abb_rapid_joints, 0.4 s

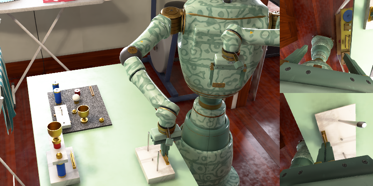R joints 86 37 -102 75 111 -85 44, 545 -253 62, 0 0 -100, 34 -94 0, 2. L joints 112 11 -91 108 139 -105 130, 349 -16 282, 0 0 -100, 0 -100 0, 110. Torso joints 373. Base. Camera 1662 -314 1139, -82 -3 -58, -5 100 1
T_ROB_R: MoveAbsJ [86.1,36.6,-101.9,75.2,111.4,-84.6,44.4], vmax, fine, tool0;
T_ROB_R: g_MoveTo 2.1;
T_ROB_L: MoveAbsJ [111.5,11.2,-91.4,108.4,138.7,-105.0,129.7], vmax, fine, tool0;
T_ROB_L: g_MoveTo 110.0;
Set_torso [373.2];
Set_base [0.0,0.0,0.0];

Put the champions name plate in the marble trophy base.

T_ROB_R: MoveAbsJ [85.6,36.4,-101.9,74.9,110.9,-84.0,44.4], vmax, fine, tool0;
T_ROB_R: g_MoveTo 0.0;
